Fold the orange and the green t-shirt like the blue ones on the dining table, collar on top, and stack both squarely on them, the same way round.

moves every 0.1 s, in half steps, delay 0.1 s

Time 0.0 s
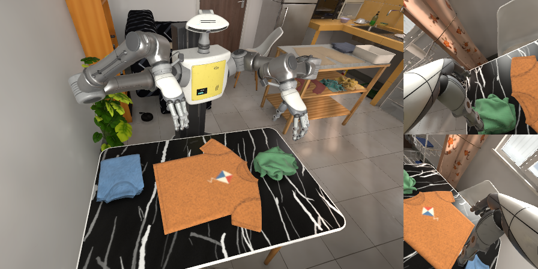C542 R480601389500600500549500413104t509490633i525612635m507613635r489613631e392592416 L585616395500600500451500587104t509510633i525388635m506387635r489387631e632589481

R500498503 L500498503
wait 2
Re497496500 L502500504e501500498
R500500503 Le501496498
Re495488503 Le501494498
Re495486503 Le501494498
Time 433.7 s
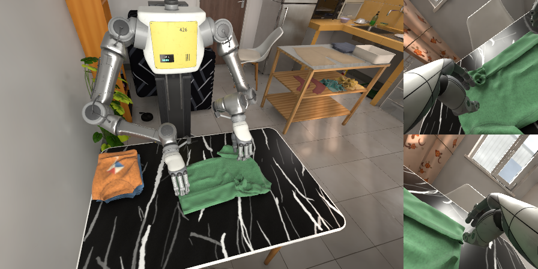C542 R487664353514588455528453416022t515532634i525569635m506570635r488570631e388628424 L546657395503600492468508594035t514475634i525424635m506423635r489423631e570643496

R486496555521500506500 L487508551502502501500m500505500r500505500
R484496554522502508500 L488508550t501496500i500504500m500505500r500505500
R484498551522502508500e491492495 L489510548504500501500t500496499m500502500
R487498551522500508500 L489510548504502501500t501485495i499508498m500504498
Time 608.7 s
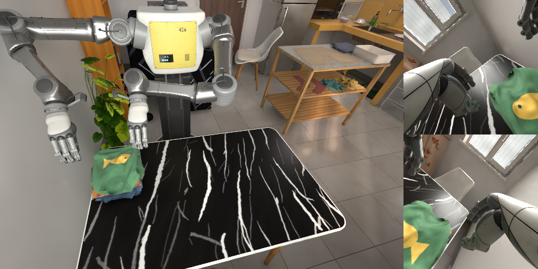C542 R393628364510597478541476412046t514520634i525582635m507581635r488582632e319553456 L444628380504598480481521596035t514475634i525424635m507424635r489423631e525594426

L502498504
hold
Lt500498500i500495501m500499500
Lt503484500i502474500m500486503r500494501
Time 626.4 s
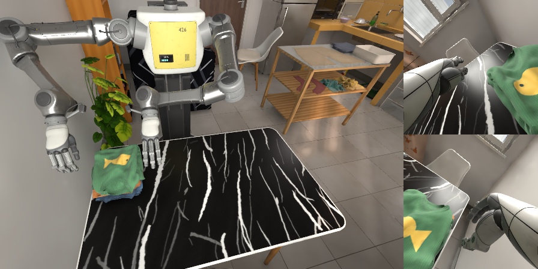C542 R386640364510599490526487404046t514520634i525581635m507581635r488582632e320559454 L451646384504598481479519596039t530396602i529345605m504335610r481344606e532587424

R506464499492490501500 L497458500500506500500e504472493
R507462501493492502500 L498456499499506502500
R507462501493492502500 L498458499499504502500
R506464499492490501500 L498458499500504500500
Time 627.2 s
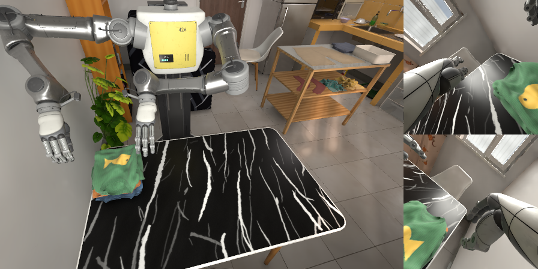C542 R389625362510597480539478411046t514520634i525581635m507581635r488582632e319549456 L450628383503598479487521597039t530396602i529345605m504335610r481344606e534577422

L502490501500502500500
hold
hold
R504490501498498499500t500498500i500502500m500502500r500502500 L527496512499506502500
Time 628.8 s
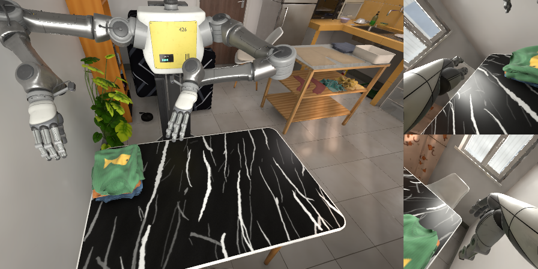C542 R392612357512596475541473413089t510498634i525604635m507604635r488604631e320545456 L482620393496598479520521596039t530396602i529345605m504335610r481344606e580567438

R504480498497500500500 L563504521503514500500e564486558
R505480497 L563504521502514501500e563484562
R505480497498500499500 L560504521502516501500
R505480497 L559502520503516500500
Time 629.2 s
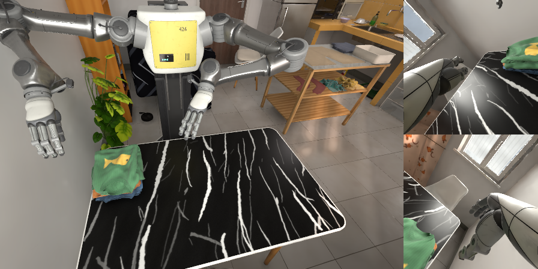C542 R392608355512596474541471414089t510498634i525604635m507604635r488604631e321543456 L497622398494598481532520593039t530396602i529345605m504335610r481344606e595564451

R504480498497500500500 L562502519503516500500
R504482498496500499500 L560502521503516500500
R504482498 L558502521503514500500
R503488500 L535502514502508501500
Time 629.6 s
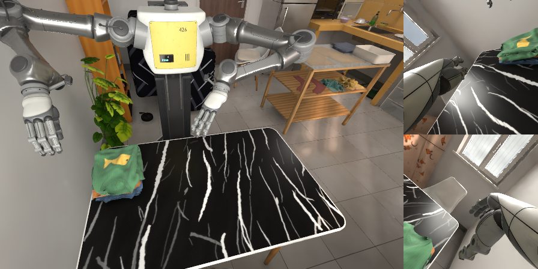C542 R393605354513595473541470414089t510498634i525604635m507604635r488604631e321542456 L508622401492598483543518589039t530396602i529345605m504335610r481344606e606559465

L515500504
hold
hold
hold
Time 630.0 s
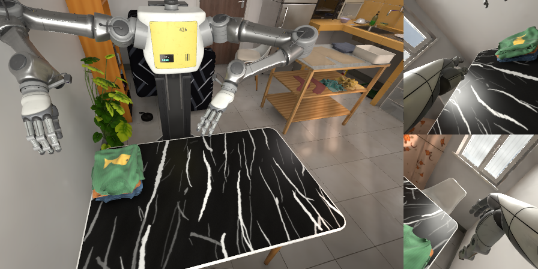C542 R394603354513595472541469414089t510498634i525604635m507604635r488604631e321542456 L514623403491598485547518586039t530396602i529345605m504335610r481344606e609558471

hold
L500498503
hold
hold
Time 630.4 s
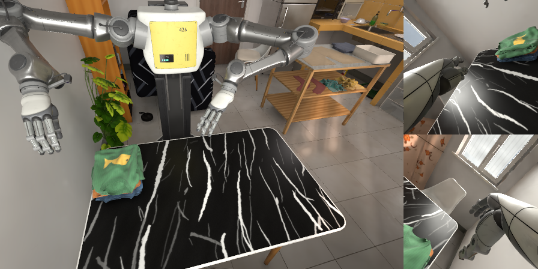C542 R394603354513595472541469414089t510498634i525604635m507604635r488604631e321542456 L514623403491598485547518586039t530396602i529345605m504335610r481344606e609558471

hold
hold
hold
hold
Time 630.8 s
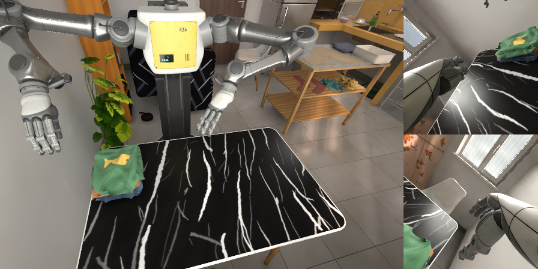C542 R393603354513595472541469414089t510498634i525604635m507604635r488604631e321542456 L514623403491598485547518586039t530396602i529345605m504335610r481344606e609558471

done
